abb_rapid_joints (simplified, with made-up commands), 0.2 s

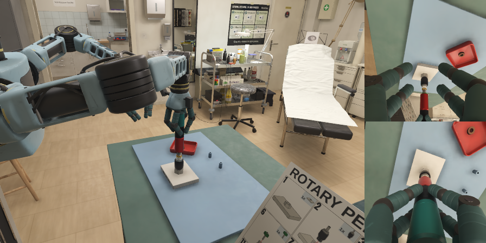R joints 108 30 -105 83 -75 86 -146, 529 -130 1064, 1 0 -100, 95 30 1, 6, tips 19 -11 131, 19 11 130, -19 12 131, -19 -12 131. L joints 121 49 -127 113 -61 44 62, 470 100 1034, 13 -48 -87, 97 26 0, 36, tips 19 26 131, 19 -26 131, -19 -26 131, -19 26 131. Torso joints 740. Base. Camera 221 -753 1407, 41 81 -41, 89 -45 2
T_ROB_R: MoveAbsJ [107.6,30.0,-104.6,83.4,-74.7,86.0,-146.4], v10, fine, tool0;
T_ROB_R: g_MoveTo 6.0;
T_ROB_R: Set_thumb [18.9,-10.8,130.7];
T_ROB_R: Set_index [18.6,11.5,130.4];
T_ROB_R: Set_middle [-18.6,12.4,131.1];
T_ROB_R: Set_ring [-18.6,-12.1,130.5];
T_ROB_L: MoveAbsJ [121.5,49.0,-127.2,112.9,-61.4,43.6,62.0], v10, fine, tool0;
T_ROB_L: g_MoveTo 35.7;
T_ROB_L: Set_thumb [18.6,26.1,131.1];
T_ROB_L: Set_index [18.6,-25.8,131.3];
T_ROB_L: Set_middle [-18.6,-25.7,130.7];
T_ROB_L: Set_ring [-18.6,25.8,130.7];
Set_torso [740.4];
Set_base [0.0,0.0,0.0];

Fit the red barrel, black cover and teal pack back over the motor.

T_ROB_R: MoveAbsJ [107.0,30.0,-104.8,83.5,-75.1,85.5,-146.4], v30, fine, tool0;
T_ROB_R: g_MoveTo 0.0;
T_ROB_R: Set_thumb [18.6,-8.1,130.1];
T_ROB_R: Set_index [19.6,6.5,129.4];
T_ROB_R: Set_middle [-17.6,6.5,129.1];
T_ROB_R: Set_ring [-17.6,-6.2,128.1];
T_ROB_L: g_MoveTo 35.8;
T_ROB_L: Set_index [18.6,-25.9,131.2];
T_ROB_L: Set_middle [-18.6,-25.7,130.6];
T_ROB_L: Set_ring [-18.6,25.8,130.6];
